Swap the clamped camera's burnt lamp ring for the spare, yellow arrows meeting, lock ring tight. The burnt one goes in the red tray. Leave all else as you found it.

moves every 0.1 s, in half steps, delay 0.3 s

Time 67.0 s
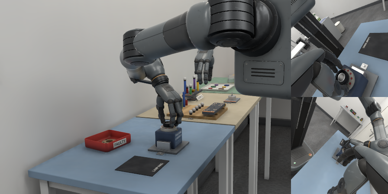C511 R562547604499600499455499411073t516502624i528591625m506591625r487540566e645516585 L517577548500600499427501568044t517484623i526423625m506423625r487460566e492510485

L501498498502394501500
L501498498502394501500
L502498496503398499500
L503498497503412499500
L503500499502430501500e483462458
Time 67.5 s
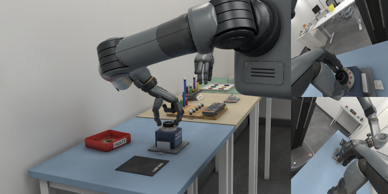C511 R562547604499600499455499411073t516502624i528591625m506591625r487540566e645516585 L517577548500600499403500475044t517484623i526423625m506423625r487460566e479512460

L503498499502460501500
hold
L502500501
hold
Lt500497500i500503500m500503500
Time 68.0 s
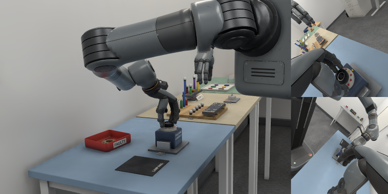C511 R562547604499600499455499411073t516502624i528591625m506591625r487540566e645516585 L517577548501600501436501423044t517484623i526423625m506423625r487460566e476506450

L501500498500504500500t500492500i499508500m500509500
L502500501500508500500t500498500i500502500m500502500
L502502501500518500500t500493499i500503499m500503499r500500499
L498502499500534500500t501484496i500507498m500506497r500500497
L498500499500556500500t502472492i499513497m500512495
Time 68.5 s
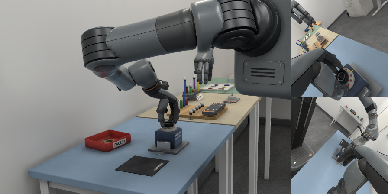C511 R562547604499600499455499411073t516502624i528591625m506591625r487540566e645516585 L517577548501600501435501424036t517480623i526426625m506427625r487460566e476507451

L499500502500574500500t502474492i499513497m500512495r500500497
L501500503500590500500t502473492i499516497m500515495r500500497
L502500501500600500500
L502500501500604500500r500500497
L502500501501606503500t503472491r500500497
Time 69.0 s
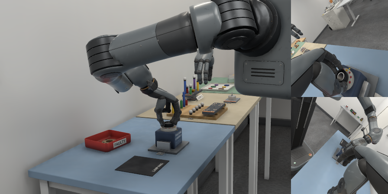C511 R562547604499600499455499411073t516502624i528591625m506591625r487540566e645516585 L517577548501600501407501464031t517475623i526428624m506428624r487460563e480512462

L502500501501606503500
L504500502499606502500r500499497
L504500500499606502500
L504500500499606502500
L504500500501606503500
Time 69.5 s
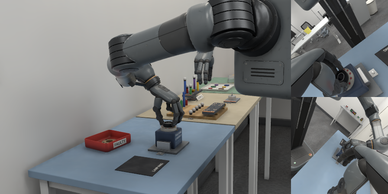C511 R562547604499600499455499411073t516502624i528591625m506591625r487540566e645516585 L517577548501600500419501558031t517476623i526429624m506429624r487460559e493509486

L504500500501606503500m500513496r500498499
L505500498499606502500
L505500498499606502500
L503500497502606501500
L503500497502604501500
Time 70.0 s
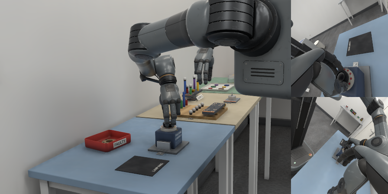C511 R562547604499600499455499411073t516502624i528591625m506591625r487540566e645516585 L517577549500600499505501600031t518476623i526429625m506430624r486458557e503501497

L503500497502606501500
L503500497500608500500
L503500497500606500500
L502500496502606501500
L501500498502606501500
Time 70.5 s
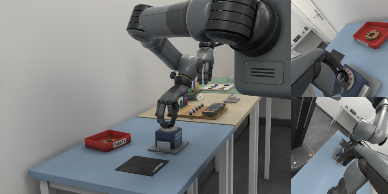C511 R562547604499600499455499411073t516502624i528591625m506591625r487540566e645516585 L518577549499600500587501550031t518476623i526429625m506430624r486457556e500487495

L501500498500606500500
L501500498500606500500
L499498497501602498500
L499498497501588498500
L499500497500572500500
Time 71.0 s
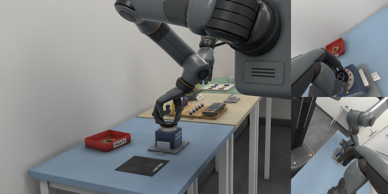C511 R562547604499600499455499411073t516502624i528591625m506591625r487540566e645516585 L518577548498600501589502454031t517476623i526429625m506429624r486457556e492474484

L501498498500540500500
L501498498500512500500
hold
hold
Lt501472491
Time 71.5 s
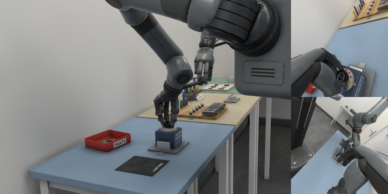C511 R562547604499600499455499411073t516502624i528591625m506591625r487540566e645516585 L518577548499600501545502411031t517476623i526429625m506429625r486457556e487469476

hold
Lt500486497i500507499m500507498
L498500499500496500500t501500500i500500501m500501500
L498500499500488500500t501501500i500499500m500499500
L501500498500478500500t501501500i500498500m500499500
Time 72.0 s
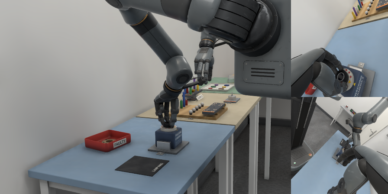C511 R562547604499600499455499411073t516502624i528591625m506591625r487540566e645516585 L518577548499600501545502411031t516476623i526429625m506429625r486457556e487469475

L501500498500462500500t500501500m500498500
L500500500500438500500t500502500i500498500m500498500e519516537
L500500500500418500500t500507500i500495500m500495500r500502504
L502500501500404500500m500497500r500503506
L503500503500396500500t500504500i500498499r500502507
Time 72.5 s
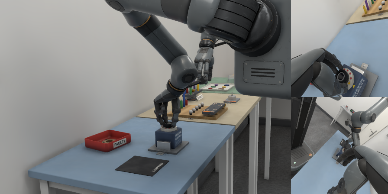C511 R562547604499600499455499411073t516502624i528591625m506591625r487540566e645516585 L517577548499600501570502429037t517479623i526426625m506426625r486457556e490472480

L501500503500394500500t500501500r500501506
L500500500500394500500t500499500r500500505
L500500500498396499500
L500500500498396499500
L500500500500396500500
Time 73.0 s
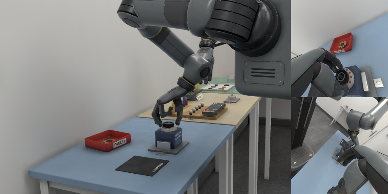C511 R562547604499600499455499411073t516502624i528591625m506591625r487540566e645516585 L518577548499600501598501518045t517484623i526423624m506423625r487460565e498484493

L499500502500396500500
L497500501500396500500
L496502500500396500500
L496502498500396500500
L498500499500396500500
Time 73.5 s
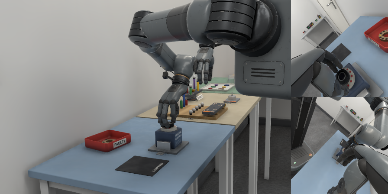C511 R562547604499600499455499411073t516502624i528591625m506591625r487540566e645516585 L518577549500600499538501593045t517484623i526423624m506423625r487459566e502499497

L498500499500396500500
L496500498500396500500
L496500498500396500500
L499500497502396501500
L499500497502394501500
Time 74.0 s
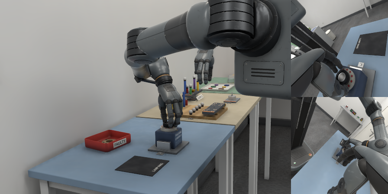C511 R562547604499600499455499411073t516502624i528591625m506591625r487540566e645516585 L517577549501600499442501582045t517484623i526423624m506423625r487459566e497509490

L499498497500394500500
L499498497500396500500
L501500498502396501500
L501500498504396502500e464486406
L501498498503404499500
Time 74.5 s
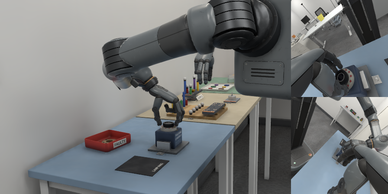C511 R562547604499600499455499411073t516502624i528591625m506591625r487540566e645516585 L517577548501600499400501495045t517484623i526423624m506423625r487459566e483514468

L503498499503418499500
L504500500503444499500
L503498499503476499500
hold
hold
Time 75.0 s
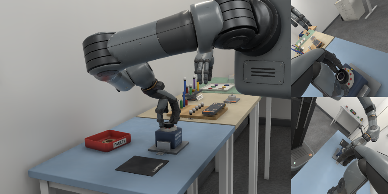C511 R562547603499600499455499411073t516502624i528591625m506591625r487540566e645516585 L517577548501600501435501424045t517484623i526423624m506423625r487459566e476508450

hold
L502500501499504502500t500495500i500505500m500506499
L502500501499508502500t500489500i499510500m500512499
L502500501500520500500t500489500i499511500m500508499
L500500500500534500500t500501500i500499500m500500499
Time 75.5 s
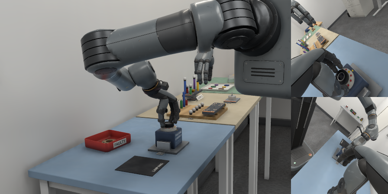C511 R562547604499600499455499411073t516502624i528591625m506591625r487540566e645516585 L517577548501600501435501424043t517483623i526423624m506424625r487459566e476508450

L498502499500554500500t501490498i500502499m500504498r500500499
L497502501500574500500t502479494i500507498m500509496r500500497
L499502502500588500500t501478494i499510498m500510497
L501500503499598502500t501477493i499511497m500512496r500500497
L504500502499600502500t501475492i499513497m500513496r500500497
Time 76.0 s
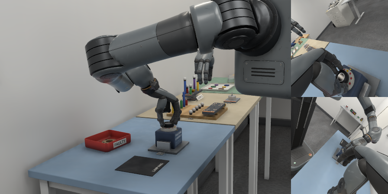C511 R562547604499600499455499411073t516502624i528591625m506591625r487540566e645516585 L517577548501600501410501456033t518477623i526428624m506428624r487459565e479513457

L504500502500600500500t502474492m500514496
L504500502500600500500r500500497
L504500502499602502500t502473491r500500497
L504500502501602503500
L504500502501600503500r500499497
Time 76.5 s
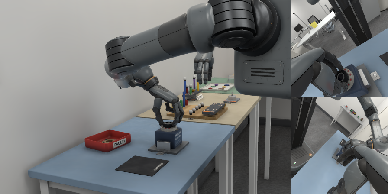C511 R562547604499600499455499411073t516502624i528591625m506591625r487540566e645516585 L517577548502600500408502538032t517477623i526429624m506429624r487459561e487512476

L506500501499600502500
L506500501499602502500
L504500500501602503500
L505500498501602503500r500499499
L505500498501602503500
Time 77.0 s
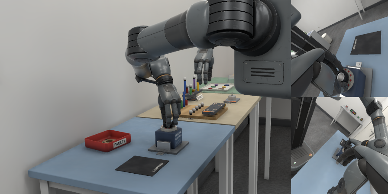C511 R562547604499600499455499411073t516502624i528591625m506591625r487540566e645516585 L517577549501600499487501599031t518477623i526429624m506429624r487458557e502504495

L505500498502602501500
L503498497502602501500
L503498497500602500500
L503500497500602500500
L503498497502602501500
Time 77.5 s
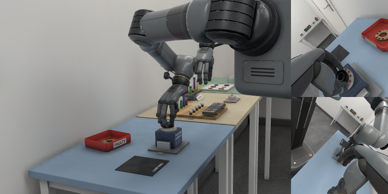C511 R562547604499600499455499411073t516502624i528591625m506591625r487540566e645516585 L517577549499600500574501568031t518476623i526429624m506429624r486457556e502492497

L502498496503600499500t500474491
L501498498501602498500
L501498498500602500500
L500498500502598501500t500477493i499512497m500511496
L500498500500586500500t499481495i499510498m500509497
